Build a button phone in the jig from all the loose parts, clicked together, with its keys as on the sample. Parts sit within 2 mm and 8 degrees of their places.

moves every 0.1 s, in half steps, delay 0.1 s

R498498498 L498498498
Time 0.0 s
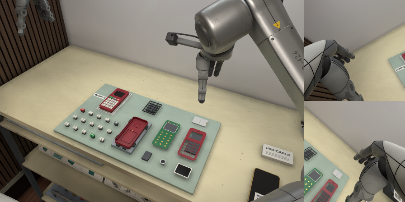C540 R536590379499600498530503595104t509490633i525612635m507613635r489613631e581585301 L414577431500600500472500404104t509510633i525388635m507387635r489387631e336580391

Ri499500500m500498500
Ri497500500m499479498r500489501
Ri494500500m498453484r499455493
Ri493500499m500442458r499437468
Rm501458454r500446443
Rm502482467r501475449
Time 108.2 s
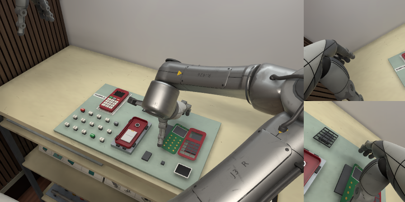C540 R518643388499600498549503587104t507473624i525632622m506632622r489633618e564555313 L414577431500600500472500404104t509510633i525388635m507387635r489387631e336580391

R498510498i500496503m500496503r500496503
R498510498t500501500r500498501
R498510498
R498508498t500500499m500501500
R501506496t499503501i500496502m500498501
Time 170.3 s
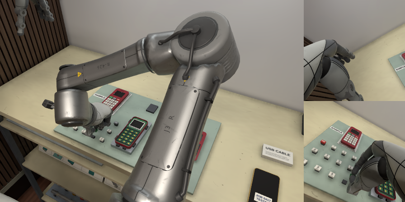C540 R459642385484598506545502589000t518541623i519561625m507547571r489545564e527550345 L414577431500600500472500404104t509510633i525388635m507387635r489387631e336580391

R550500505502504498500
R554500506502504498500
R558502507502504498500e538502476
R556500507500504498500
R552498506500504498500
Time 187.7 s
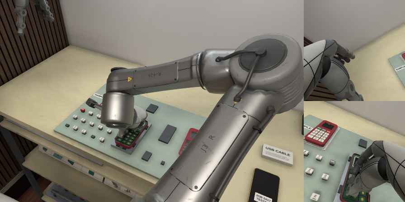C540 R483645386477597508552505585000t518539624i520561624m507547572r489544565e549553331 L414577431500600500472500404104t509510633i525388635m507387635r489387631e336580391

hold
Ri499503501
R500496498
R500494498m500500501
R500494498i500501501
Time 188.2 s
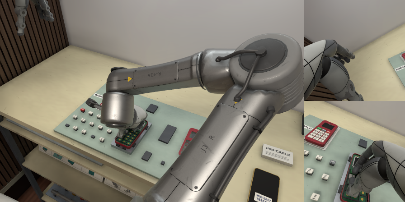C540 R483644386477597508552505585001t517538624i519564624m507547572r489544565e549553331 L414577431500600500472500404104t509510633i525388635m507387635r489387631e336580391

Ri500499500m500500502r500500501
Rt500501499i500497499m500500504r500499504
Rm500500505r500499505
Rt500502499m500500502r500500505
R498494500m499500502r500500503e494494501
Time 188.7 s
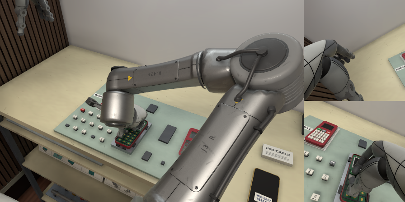C540 R483644386477597508552505585000t518538623i519563624m507546576r489543568e549553330 L414577431500600500472500404104t509510633i525388635m507387635r489387631e336580391

R491488502m499500502
R479490512502500498500
R471494520503502497500m500500502
R463498528505502495500m500501502
R455498535507500495500t500499500
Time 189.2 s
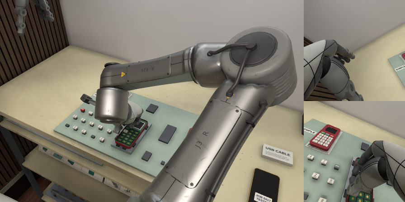C540 R479642389478597509552504585000t518540622i519562624m507546579r489543571e544551333 L414577431500600500472500404104t509510633i525388635m507387635r489387631e336580391

R451498536510500494500
R453500536510502494500i500501500
R452502538510500494500e438504539
R453502536508500494500
R458500533507502495500
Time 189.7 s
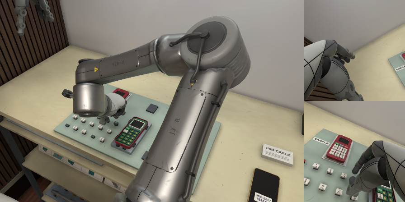C540 R466642400484597516553495585000t518539622i519563624m507547580r489543571e528552345 L414577431500600500472500404104t509510633i525388635m507387635r489387631e336580391

R465502527507502497500
R475512519504500499500
R483522511
R493522503
R498514498
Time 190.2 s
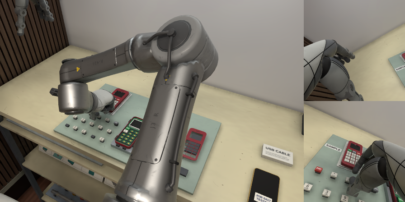C540 R457645407487597520553490584000t518539622i519564624m507547580r489543571e517555351 L414577431500600500472500404104t509510633i525388635m507387635r489387631e336580391

R501506496
hold
hold
R500500498
R498502498
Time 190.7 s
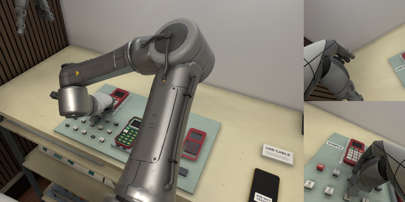C540 R457648407487597520553490584000t518539622i519564624m507547580r489543571e517556352 L414577431500600500472500404104t509510633i525388635m507387635r489387631e336580391

R498502498
hold
hold
Rt500504500i500496500
Rt501505500i500495500
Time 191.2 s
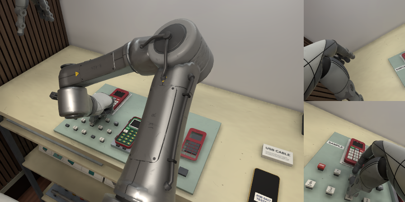C540 R457648407487597520553490584000t518539622i519563624m507547580r489543571e516557353 L414577431500600500472500404104t509510633i525388635m507387635r489387631e336580391

R500498498t501505500i501495500
Rt500501499i500498499
Rt501504498i501495497m500500499r500500499
Rm500500496r500500497
Rt501505498
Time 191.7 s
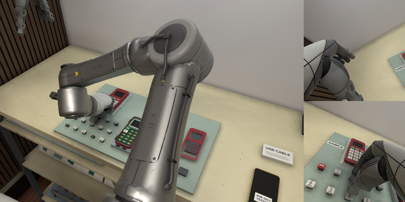C540 R457648407487597520553490584000t518541623i519561624m507547579r489543571e516557353 L414577431500600500472500404104t509510633i525388635m507387635r489387631e336580391

Rm500500497r500500497
Rm500500497r500500497
Rm500500497r500500497
hold
R501494496m500500497r500501498
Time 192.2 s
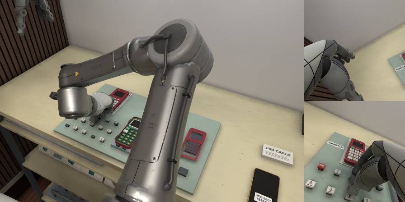C540 R457648407487597520553490584000t518541623i519561624m507547574r489543565e516557353 L414577431500600500472500404104t509510633i525388635m507387635r489387631e336580391

R501488496
R506478493
R513468489
R519470482
R522486474
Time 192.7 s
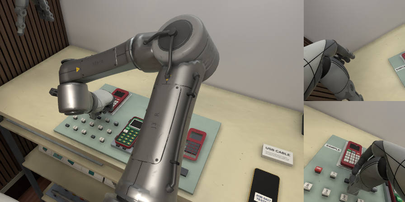C540 R458643406487597520553490584000t518541622i519561624m507547571r489544564e518554351 L414577431500600500472500404104t509510633i525388635m507387635r489387631e336580391

R527496469
R533500464
R538500459
R540500460e532490478
R542500458500500500500
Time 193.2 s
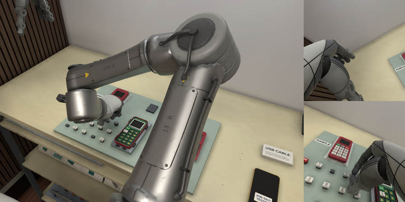C540 R467642397486597520553490584000t518541622i519561624m507547571r489544564e526551345 L414577431500600500472500404104t509510633i525388635m507387635r489387631e336580391

R545496457
R546496459
R542498460500500500500
R535498463
R529498470
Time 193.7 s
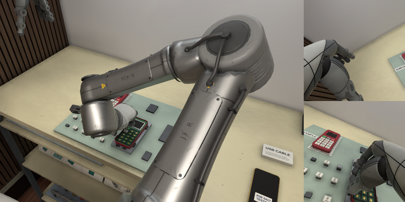C540 R478642386486597521553490584000t518541622i519561624m507547571r489544564e537549337 L414577431500600500472500404104t509510633i525388635m507387635r489387631e336580391

R521500478
R509502488
R503502495
R500502498
hold
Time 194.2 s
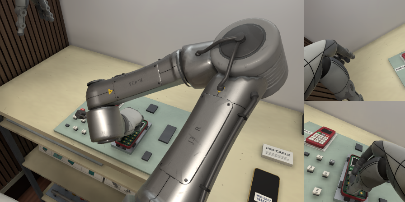C540 R482643383486597520553490584000t518541622i519561624m507547571r489544564e541549334 L414577431500600500472500404104t509510633i525388635m507387635r489387631e336580391

hold
hold
R500500498501506504500
R498504498502512509500e498506508
R500506498503510507500
R500506500
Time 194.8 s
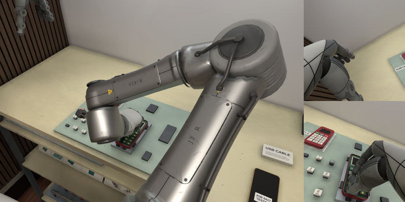C540 R482643383484596522557491582000t518541622i519561624m507547571r489544564e541549335 L414577431500600500472500404104t509510633i525388635m507387635r489387631e336580391

R500504500
R500502498
R500502498
hold
hold
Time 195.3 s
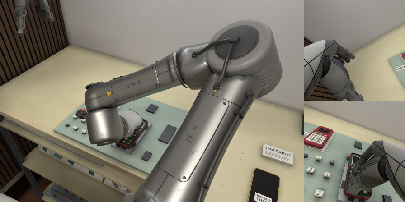C540 R481645383483596523559491581000t518541622i519561624m507547571r489544564e540550336 L414577431500600500472500404104t509510633i525388635m507387635r489387631e336580391

hold
hold
hold
hold
hold
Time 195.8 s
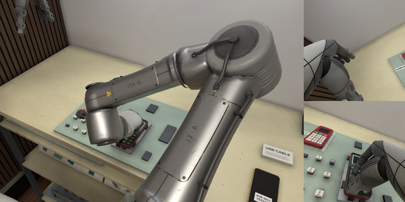C540 R481645383483596522559491581000t518541622i519561624m507547571r489544564e540550336 L414577431500600500472500404104t509510633i525388635m507387635r489387631e336580391

hold
hold
hold
hold
hold
